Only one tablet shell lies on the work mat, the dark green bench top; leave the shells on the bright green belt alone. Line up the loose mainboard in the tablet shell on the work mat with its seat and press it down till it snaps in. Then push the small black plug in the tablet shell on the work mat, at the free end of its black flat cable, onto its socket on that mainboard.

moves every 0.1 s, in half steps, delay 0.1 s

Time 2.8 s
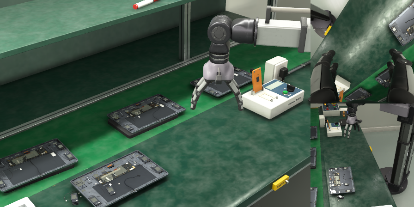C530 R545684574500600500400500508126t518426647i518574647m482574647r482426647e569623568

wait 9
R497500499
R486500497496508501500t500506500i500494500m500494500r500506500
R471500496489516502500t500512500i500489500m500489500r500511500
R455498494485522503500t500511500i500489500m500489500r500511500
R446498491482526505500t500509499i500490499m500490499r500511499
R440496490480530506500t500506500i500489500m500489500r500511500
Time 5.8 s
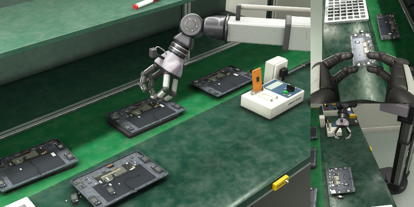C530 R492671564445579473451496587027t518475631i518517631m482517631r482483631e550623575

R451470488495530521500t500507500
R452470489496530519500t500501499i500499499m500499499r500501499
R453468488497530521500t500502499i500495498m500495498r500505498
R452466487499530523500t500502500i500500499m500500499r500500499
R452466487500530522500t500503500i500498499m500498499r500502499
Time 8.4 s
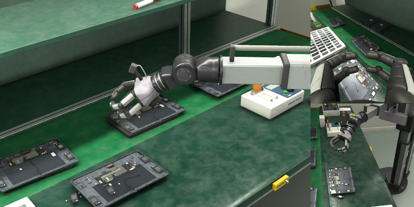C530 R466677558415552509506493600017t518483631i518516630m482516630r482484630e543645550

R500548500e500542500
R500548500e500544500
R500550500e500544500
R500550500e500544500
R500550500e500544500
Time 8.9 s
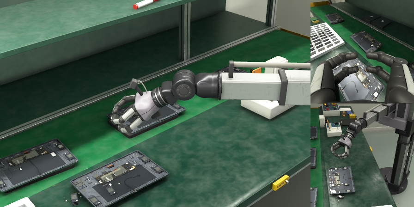C530 R466689558415552509506493600017t518483631i518516630m482516630r482484630e543657550

R500550500e500544500
R500550500e500544500
R500548500e500542500
R500550500e498544501
R500550500e500544500
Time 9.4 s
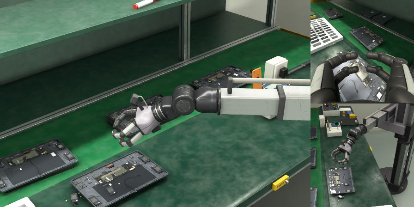C530 R466701558415552509506493600017t518483631i518516630m482516630r482484630e543670550

R500550500e500544500
R500550500e500544500
R500548500e500544500
R500548500e500542500
R500550500e500544500
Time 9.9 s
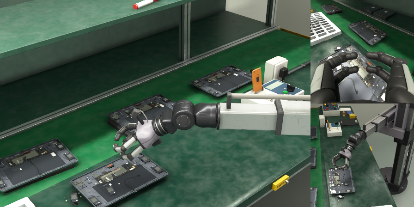C530 R466714558415552509506493600017t518483631i518516630m482516630r482484630e543682550

R500550500e500544500
R500546500e500542500
R500540500e503544501
R500532500e504538499
R500522500e503526501
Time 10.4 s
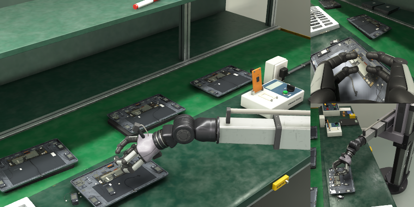C530 R466726558415551509506493600017t518483631i518516630m482516630r482484630e543695550

R500512500e500514500
Re500506500
R500502500
hold
hold
hold
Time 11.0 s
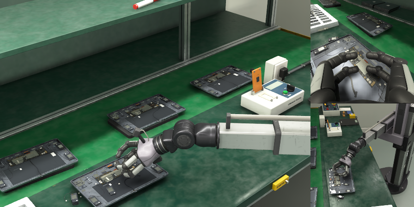C530 R466730558414551509506493600017t518483631i518516630m482516630r482484630e543698550

R497504499500500500500
R496508498501500497500
R493510497499500496500
R493508497498500494500
R496510498500500493500
R497510499500500493500
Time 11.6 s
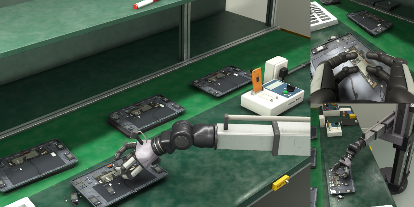C530 R464732558416553509506493600017t518483631i518516630m482516630r482484630e541699550

R497510499498500494500
R497510499498500494500
R500506500499500496500
R500500500500500500500
hold
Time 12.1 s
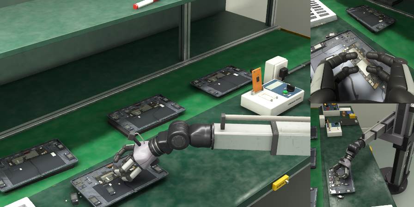C530 R464734558418557509506493600017t518483631i518516630m482516630r482484630e539699550

Rm500501501
Rr500500501
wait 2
R498502504m500501502r500499502
R494502509
R492500510
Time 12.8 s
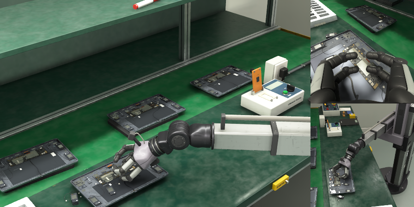C530 R464734558418557509506493600017t518483631i518516630m482516630r482484630e539699550

R489502512
R489502512
R490502514m500504503
R490502514
R487502513r500499502
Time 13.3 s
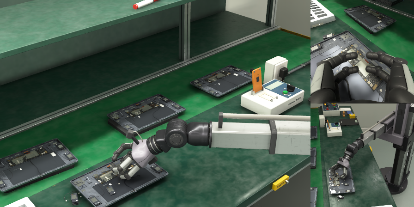C530 R462734560418557508506494600017t518483631i518516630m482515630r482483630e537699552

R487502513m500504502
R491502511
hold
hold
Rm500504503r500498503
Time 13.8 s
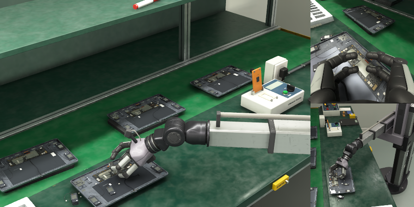C530 R461734562418557508506494600017t518483631i518516630m482516630r482484630e536699554

hold
R496502505503498501500
R495502506m500505502
Rr500498503
hold
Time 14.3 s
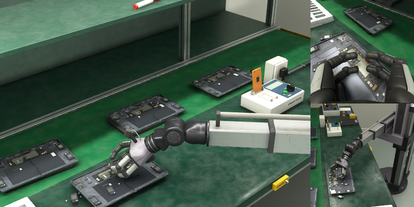C530 R461734562418557508505493600017t518483631i518516630m482517631r482484630e536699554

hold
Rm500503502
R495504503502500499500
R497504502m500502502r500498504
R497506502
hold
R497506502502500499500r500497504
Rm500501502
Rm500500501
Rr500496504
R497496502e500492500
R497482502m500499501e500476500
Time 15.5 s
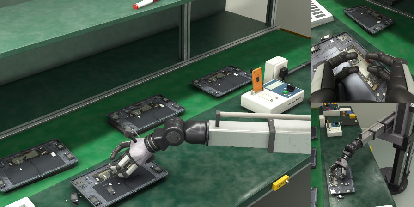C530 R461734562419558508505494600017t518483631i518516630m482518631r482484630e535699554

R497462502e502464499
R498442501m500499499r500498501e503456498
R500440500m500499499r500502498e506454498
R500444500r500503497e506456498
R500446500e503456498
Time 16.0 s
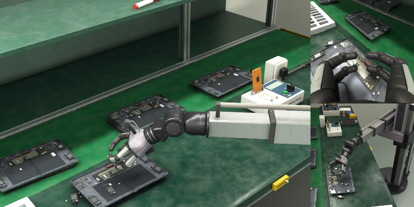C530 R460724562418557508505493600017t518483631i518516630m482517631r482481633e536689554

R500450500e502456499
R500452500e500456500
R500462500e497456499
R500476500e496472501
hold
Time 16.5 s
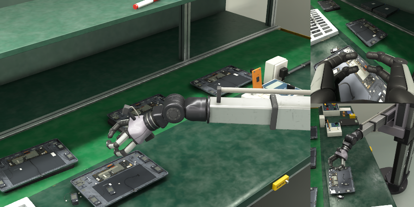C530 R460712562418557508505493600017t518483631i518516630m482517631r482483631e535677554

hold
hold
hold
R504512499500496493500
R508524497498490487500
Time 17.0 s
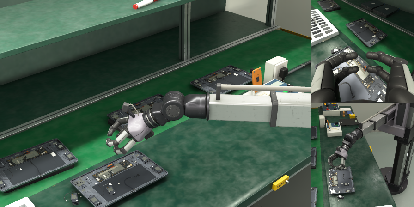C530 R460711562419558508505493600017t518483631i518516630m482517631r482483631e535675554

R510534493498484479500
R513542491496482473500
R515542490497480471500
R516540492500478471500
R518540490501478470500
